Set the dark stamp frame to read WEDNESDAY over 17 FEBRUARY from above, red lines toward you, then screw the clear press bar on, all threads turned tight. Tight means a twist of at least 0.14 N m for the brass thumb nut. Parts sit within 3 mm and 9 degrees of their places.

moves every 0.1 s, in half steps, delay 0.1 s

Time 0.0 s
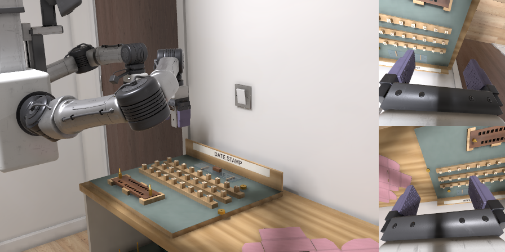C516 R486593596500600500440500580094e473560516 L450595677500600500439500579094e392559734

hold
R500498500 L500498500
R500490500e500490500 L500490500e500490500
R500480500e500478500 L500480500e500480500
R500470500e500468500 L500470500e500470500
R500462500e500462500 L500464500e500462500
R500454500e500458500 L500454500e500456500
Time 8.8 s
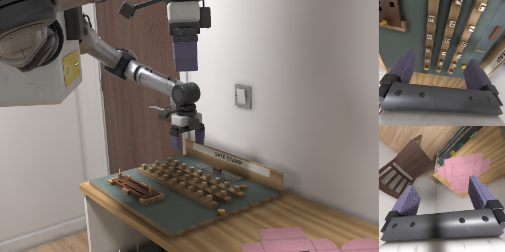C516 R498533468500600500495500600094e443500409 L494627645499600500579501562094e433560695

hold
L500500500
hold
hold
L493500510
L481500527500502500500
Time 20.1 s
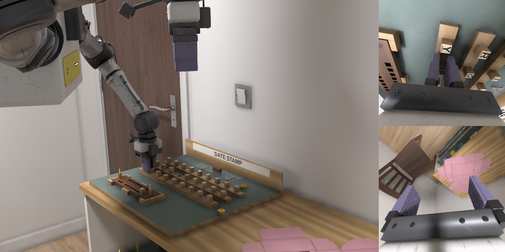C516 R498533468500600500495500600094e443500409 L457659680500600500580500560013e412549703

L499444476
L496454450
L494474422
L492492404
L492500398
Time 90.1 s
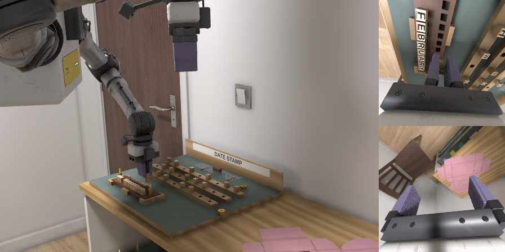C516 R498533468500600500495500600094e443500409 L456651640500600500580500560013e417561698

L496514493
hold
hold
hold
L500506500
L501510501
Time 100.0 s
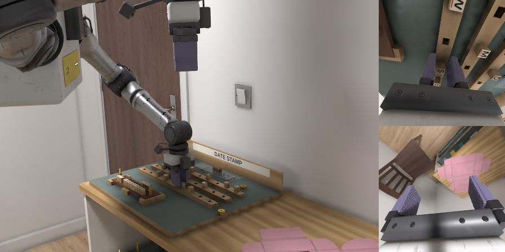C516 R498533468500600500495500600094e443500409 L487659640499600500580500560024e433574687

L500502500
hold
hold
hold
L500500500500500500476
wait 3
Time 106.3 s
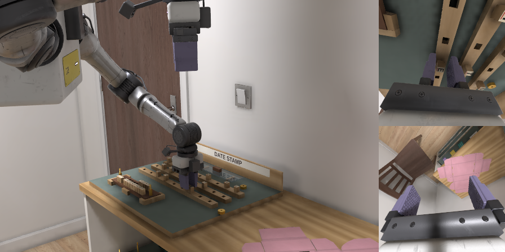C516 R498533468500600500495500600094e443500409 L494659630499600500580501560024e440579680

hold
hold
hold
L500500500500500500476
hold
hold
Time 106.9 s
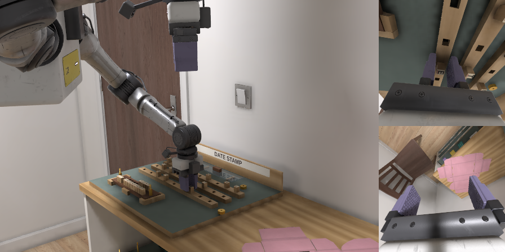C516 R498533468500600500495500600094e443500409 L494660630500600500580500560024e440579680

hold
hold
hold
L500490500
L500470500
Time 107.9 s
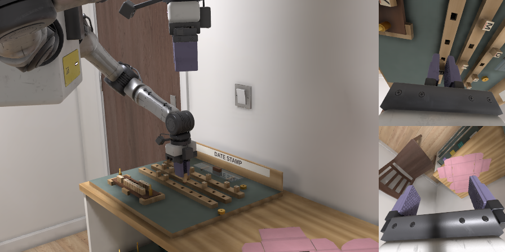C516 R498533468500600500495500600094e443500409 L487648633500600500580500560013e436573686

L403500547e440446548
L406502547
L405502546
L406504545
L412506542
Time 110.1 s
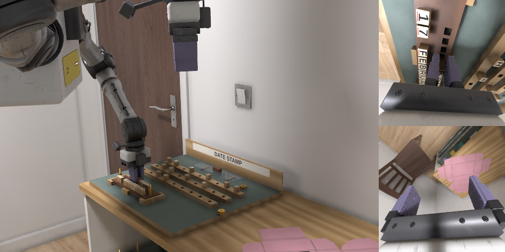C516 R498533468500600500495500600094e443500409 L448658648500600500580500560013e413558699

L500508500
hold
hold
L500502500500500500511
hold
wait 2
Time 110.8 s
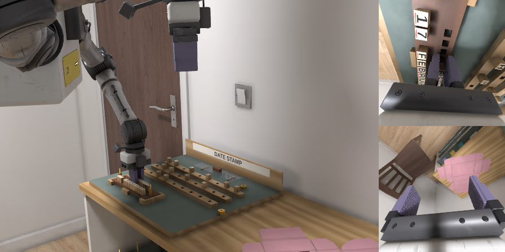C516 R498533468500600500495500600094e443500409 L448659648500600500580500560017e413559699

hold
hold
L501488499
L503470500
L521460499
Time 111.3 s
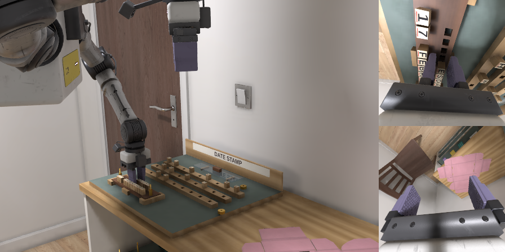C516 R498533468500600500495500600094e443500409 L449658648500600500580500560024e413559699

L552466493
L585478487
L602490484
L606498485
L608500484
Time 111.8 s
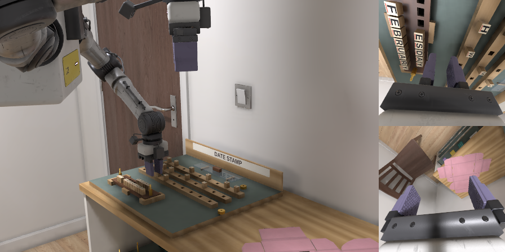C516 R498533468500600500495500600094e443500409 L467651645500600500580500560024e420561697

L608500484e564534468
L610500484
L609500485
L608500484
L609500485
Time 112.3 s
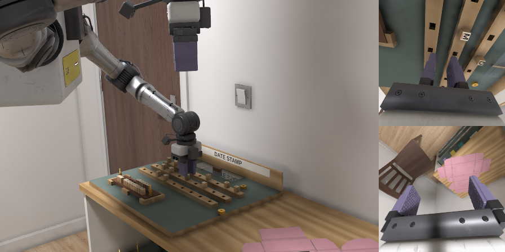C516 R498533468500600500495500600094e443500409 L496651641499600500580501560024e436570688

L609500485
L601506485
L588516487
L561528491
L530538496
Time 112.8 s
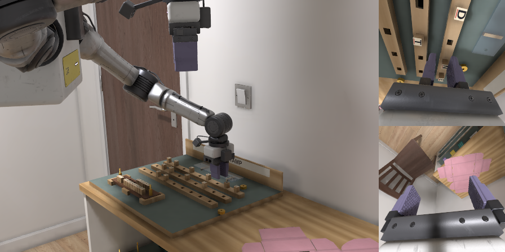C516 R498533468500600500495500600094e443500409 L523654637499600500580501560024e455576673

L506536500
L500522500
L500508500
hold
hold
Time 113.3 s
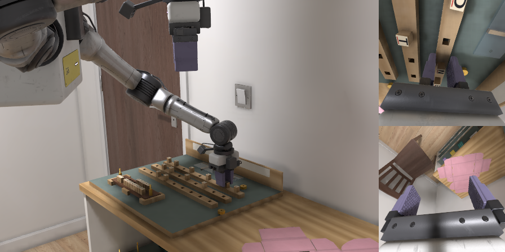C516 R498533468500600500495500600094e443500409 L525660637500600500580500560024e458579668

hold
hold
L500500500500500500476
hold
hold
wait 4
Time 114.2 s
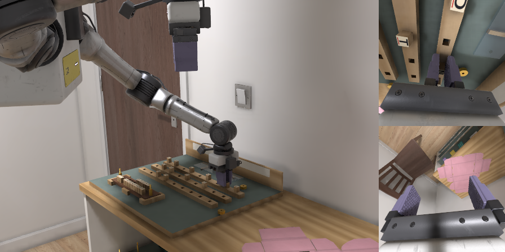C516 R498533468500600500495500600094e443500409 L525660637500600500580500560013e458579668

hold
L500488500
L500466500
L487448504
L465442510
L436456515500500500500
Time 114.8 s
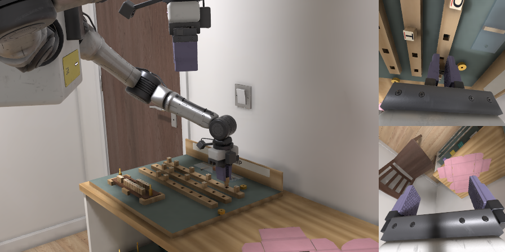C516 R498533468500600500495500600094e443500409 L524653637500600500580500560013e456577671

L408480520e439472563
L391498523
L387502525
L388502523
L387500525
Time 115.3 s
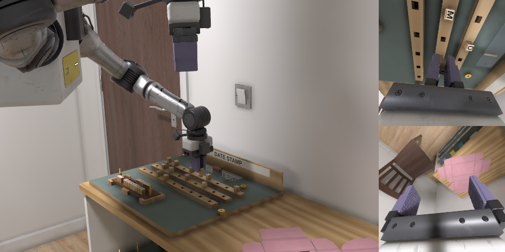C516 R498533468500600500495500600094e443500409 L500647642500600500580500560013e440570687

L388500526
L389500525
L389502525
L389502525
L392504525
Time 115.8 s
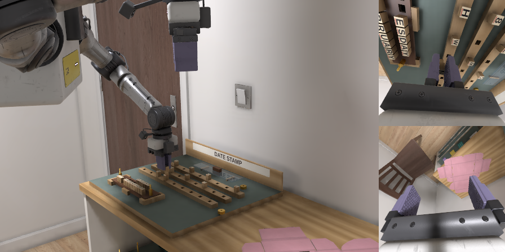C516 R498533468500600500495500600094e443500409 L470647649500600500580500560013e421558698

L395508522
L418516511
L452528494
L480530486
L494520489
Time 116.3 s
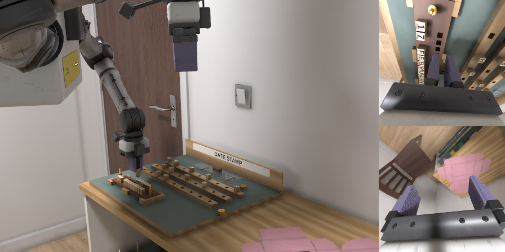C516 R498533468500600500495500600094e443500409 L447651653500600500580500560013e412551702

hold
hold
L500500500
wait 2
L500506500
L501510499
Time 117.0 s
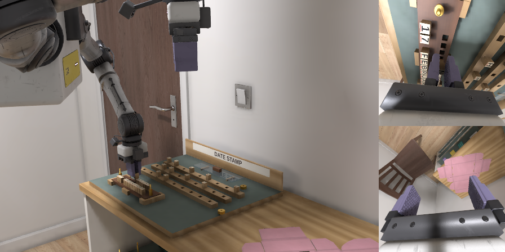C516 R498533468500600500495500600094e443500409 L446654651500600500580500560013e412553701

L501512499
L500510500
L499512501
L500514500
L501516499
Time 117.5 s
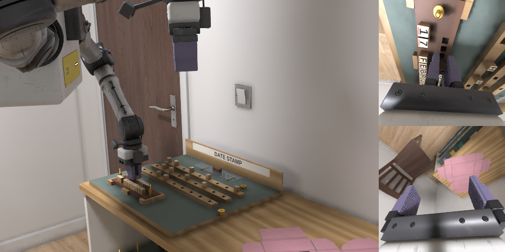C516 R498533468500600500495500600094e443500409 L446657651500600500580500560013e412555701

L500514500
L500508500
hold
hold
L500502500500500500511
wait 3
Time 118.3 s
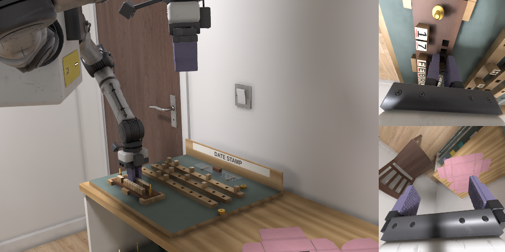C516 R498533468500600500495500600094e443500409 L446659651500600500580500560013e412557700

hold
hold
L500490500
L503470500
L523460503
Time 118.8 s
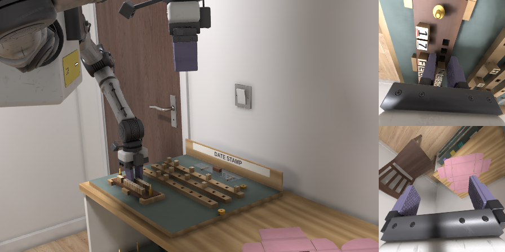C516 R498533468500600500495500600094e443500409 L446658651500600500580500560024e412557700

L552466505
L581478508
L598490508
L607498509e548526483
L610500509
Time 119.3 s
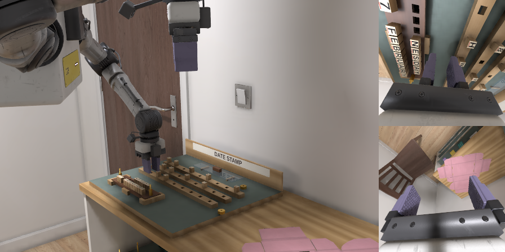C516 R498533468500600500495500600094e443500409 L464651653500600500580500560024e417556700

L609500511
L606500511
L607500509
L607500509
L600506508
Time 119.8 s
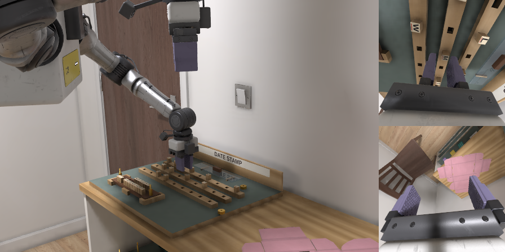C516 R498533468500600500495500600094e443500409 L494651655500600500580500560024e431564693

L586518508
L559528506
L528538503
L507534501
L500522500
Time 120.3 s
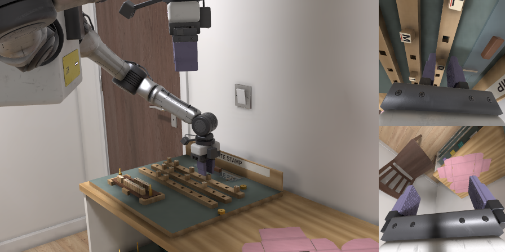C516 R498533468500600500495500600094e443500409 L510658657500600500580501560024e444572684

hold
hold
hold
L500500500500500500476
hold
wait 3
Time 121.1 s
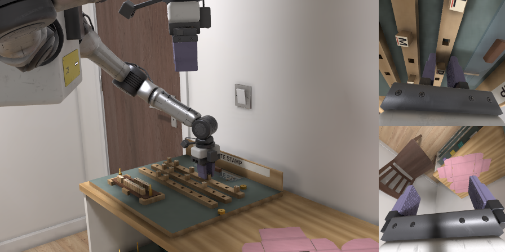C516 R498533468500600500495500600094e443500409 L510660657500600500580500560024e444573683

hold
hold
hold
L499488501
L499468501
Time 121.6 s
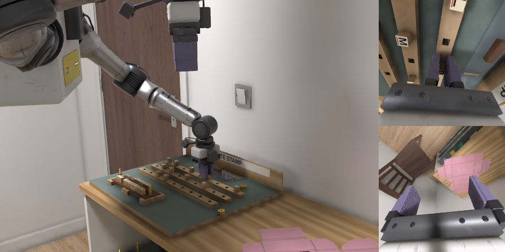C516 R498533468500600500495500600094e443500409 L510660657500600500580500560013e444573683

L489450503
L469444500
L438456500
L409478499
L393496499e440460542
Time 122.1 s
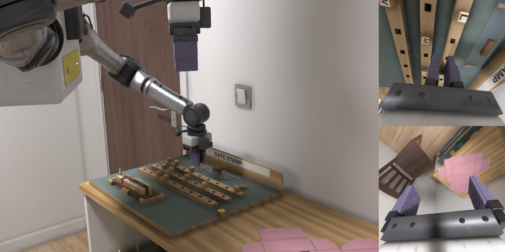C516 R498533468500600500495500600094e443500409 L501648657500600500580500560013e438566690

L387500499
L388500501
L388500501
L390502499
L388502501
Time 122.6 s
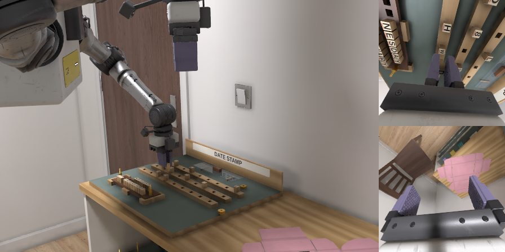C516 R498533468500600500495500600094e443500409 L471647657500600500580500560013e422555700

L393504499
L398508499
L419516495
L451528487
L478530483
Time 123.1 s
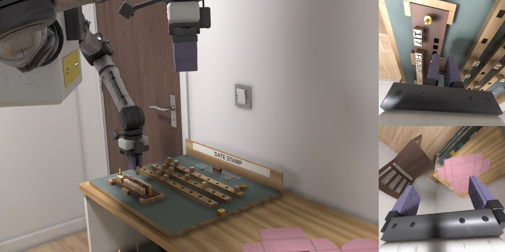C516 R498533468500600500495500600094e443500409 L445650656500600500580500560013e411547704

L494520489
hold
L501502501
hold
hold
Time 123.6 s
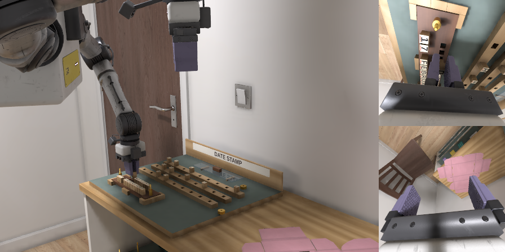C516 R498533468500600500495500600094e443500409 L444654654500600500580500560013e411550702

hold
L501504499
L501508499
L500510500
L499510501
L500512500
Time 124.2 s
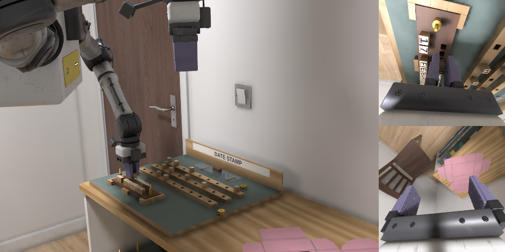C516 R498533468500600500495500600094e443500409 L444655654500600500580500560013e411551702

L500514500
L500514500
L500514500
hold
hold
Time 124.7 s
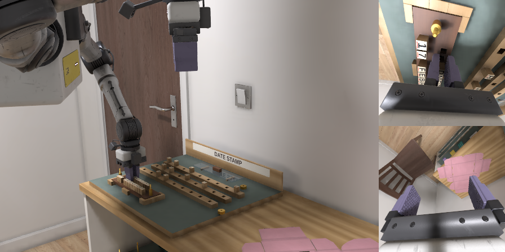C516 R498533468500600500495500600094e443500409 L444659654500600500580500560013e411554701

hold
L500500500500500500511
hold
hold
hold
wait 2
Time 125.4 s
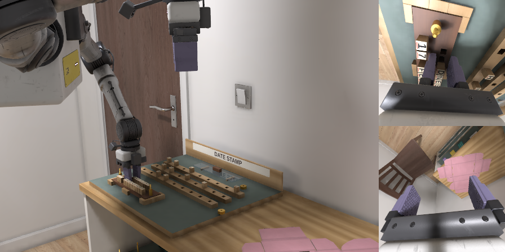C516 R498533468500600500495500600094e443500409 L444659654500600500580500560024e411554701

L501490499
L504470499
L523460495
L555466485
L585480472
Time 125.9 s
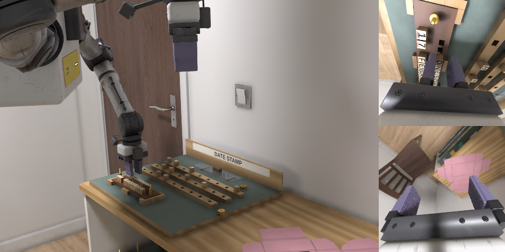C516 R498533468500600500495500600094e443500409 L447653654500600500580500560024e411551702

L599492467
L608498467
L611500467e562550467
L609500466
L608500467
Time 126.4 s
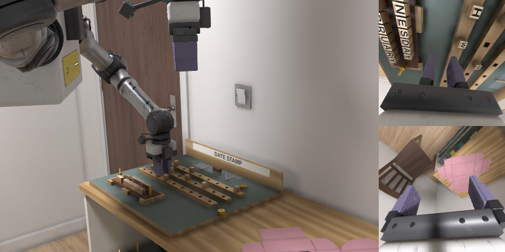C516 R498533468500600500495500600094e443500409 L475651645500600500580500560024e423563696

L608500467501498499500
L608500467
L608500467
L608500467
L608500467
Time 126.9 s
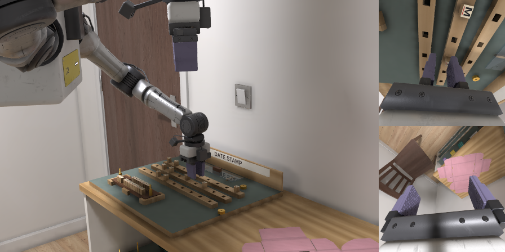C516 R498533468500600500495500600094e443500409 L504651636500600500580500560024e442574683

L606500465
L601504468
L589516474
L562528481
L530540490
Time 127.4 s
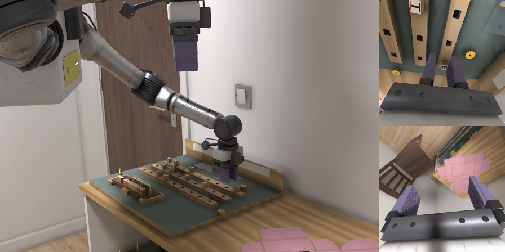C516 R498533468500600500495500600094e443500409 L530654628500600500580500560024e461579665

L507538499
L500522500
L500508500
hold
hold
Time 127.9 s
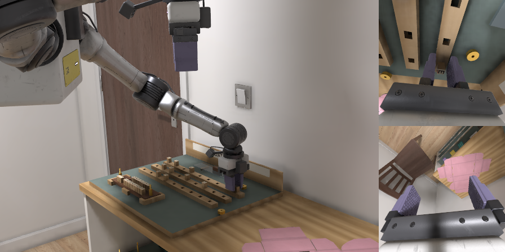C516 R498533468500600500495500600094e443500409 L532660627500600500580500560024e464581659

hold
hold
L500500500500500500476
hold
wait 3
L500500500
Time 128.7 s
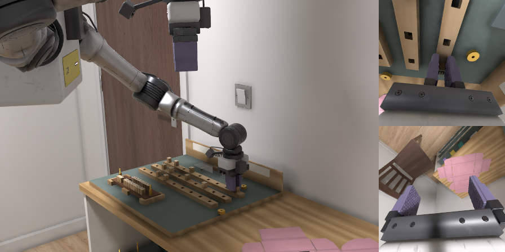C516 R498533468500600500495500600094e443500409 L532660627500600500580500560014e464581659

L500488500
L500468500e503484520
L490452504
L474444511
L449454519
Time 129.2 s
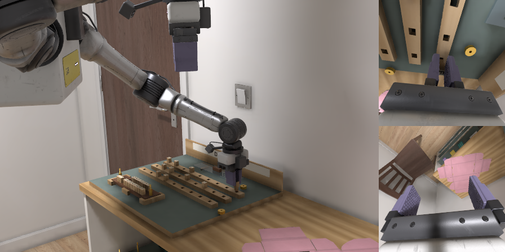C516 R498533468500600500495500600094e443500409 L532654627500600501580499560013e464579663

L423476531
L404494536
L399500537
L401502536
L401502539
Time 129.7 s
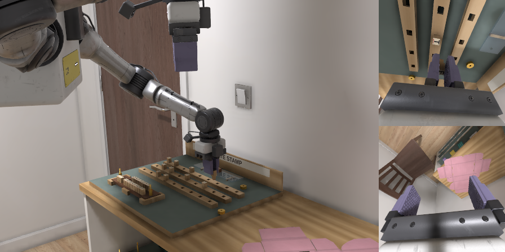C516 R498533468500600500495500600094e443500409 L511647635501600501580499560013e449574680

L399502537
L399500537
L401500536
L399500537
L401502539
